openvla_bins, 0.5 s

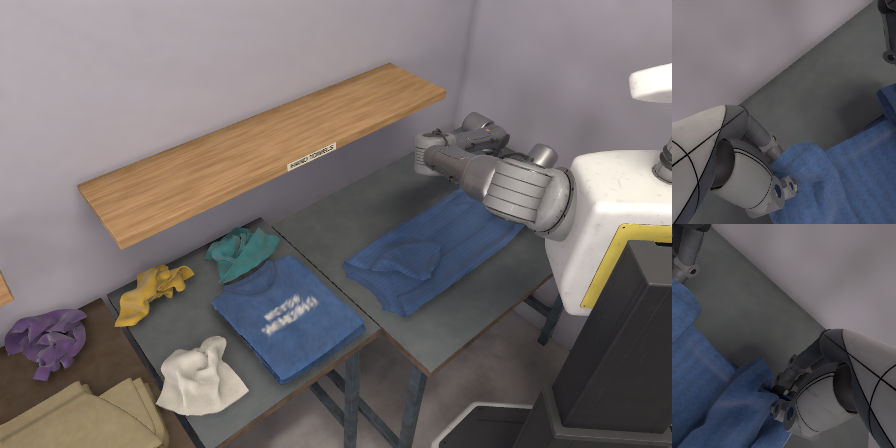R 626 -74 1674, -7 78 62, 67 -42 61, 0, tips 18 48 132, 25 64 136, 6 63 135, -11 58 132. L 507 -169 1774, -9 78 62, -75 36 -55, 1, tips 18 -46 132, 22 -63 135, 7 -63 136, -11 -58 132. Base. Camera 1139, 0 -74 -67

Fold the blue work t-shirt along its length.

120 107 100 140 136 120 0 128 128 128 128 128 128 128 128 128 128 127 128 120 107 102 138 141 122 0 128 128 128 128 128 128 128 128 128 128 128 128 128 128 128
